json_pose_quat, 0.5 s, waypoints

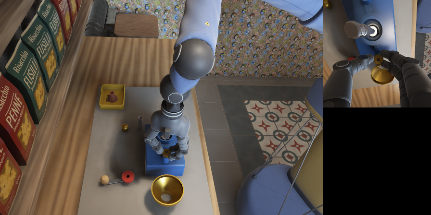R 815 -93 137, 1 0 -100, -84 54 0, 15, tips 0 -19 176, 15 17 177, -15 20 177. Camera 1049 344 843, -29 -63 -72, -93 36 7
{"arm": {"position": [0.815, -0.093, 0.137], "rotation": [0.004, -0.478, 0.878, 0.000], "gripper": 0.015, "thumb": [0.000, -0.019, 0.176], "index": [0.015, 0.017, 0.177], "middle": [-0.015, 0.020, 0.177]}}

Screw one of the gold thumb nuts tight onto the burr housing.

{"arm": {"position": [0.814, -0.094, 0.135], "rotation": [0.003, -0.044, 0.999, 0.001], "gripper": 0.001, "thumb": [0.000, -0.013, 0.174], "index": [0.015, 0.014, 0.176], "middle": [-0.015, 0.014, 0.175]}}
